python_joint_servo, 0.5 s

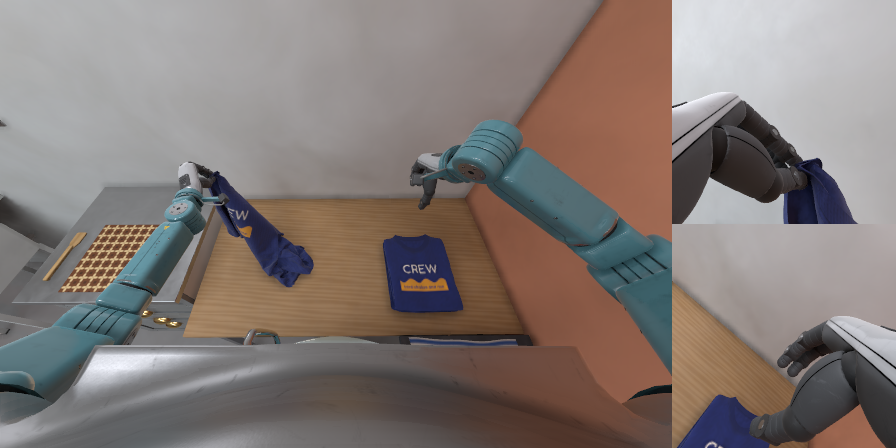R joints 46 44 -48 120 35 -90 54, 459 -201 1363, 0 0 -100, 100 1 0, 60, tips 15 9 125, 21 84 125, 4 84 126. L joints 19 29 -18 71 -55 -23 112, 621 407 1273, 77 0 -64, -56 -50 -66, 0, tips 16 -31 125, 21 -46 124, 4 -46 125. Torso joints 719. Base. Head 0 55. Camera 83 0 1765, 57 0 -82, 0 -100 0
right.servo_j([0.797, 0.763, -0.843, 2.092, 0.604, -1.568, 0.943])
right.gripper.move(0.060)
right.move_thumb(0.015, 0.009, 0.125)
right.move_index(0.021, 0.084, 0.125)
right.move_middle(0.004, 0.084, 0.126)
left.servo_j([0.335, 0.503, -0.306, 1.241, -0.952, -0.398, 1.956])
left.gripper.move(0.000)
left.move_thumb(0.016, -0.031, 0.125)
left.move_index(0.021, -0.046, 0.124)
left.move_middle(0.004, -0.046, 0.125)
torso.move(0.719)
base.move(0.000, 0.000, 0.000)
head.move(0.001, 0.959)

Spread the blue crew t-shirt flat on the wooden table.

left.servo_j([0.416, 0.457, -0.263, 0.987, -1.398, -0.273, 2.367])
left.move_thumb(0.020, -0.071, 0.106)
left.move_index(0.017, -0.023, 0.111)
left.move_middle(0.005, -0.035, 0.117)
